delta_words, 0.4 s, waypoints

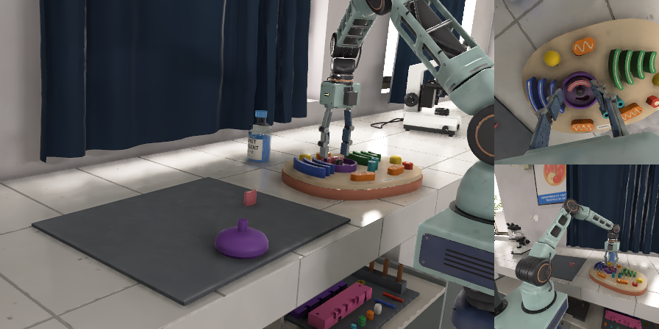R 259 309 1396, 0 100 0, 83 0 55, 65. Base. Camera 400, 1 25 97, 100 -5 0

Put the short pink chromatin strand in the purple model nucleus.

R left 101 up 19 near 112 ccw 8 close 15 B500500500
